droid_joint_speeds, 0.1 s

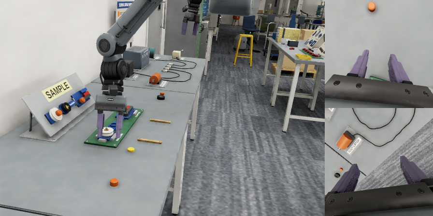R joints -16 107 1 130 -63 1 -24, 338 -409 306, 8 3 -100, -38 -92 -6, 94. L joints 62 87 -114 85 -47 -19 23, 207 703 87, -15 37 -92, 93 37 0, 47. Torso joints 567. Base. Camera -288 1481 508, 36 -87 -33, -92 -40 6

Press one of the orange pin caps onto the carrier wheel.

[-0.01, 0.00, 0.01, 0.00, 0.00, 0.00, 0.00, 0.00, -0.16, -0.06, -0.01, -0.64, -0.03, 0.55, 0.31, 0.50, 0.000, 0.000, 0.000, 0.00]
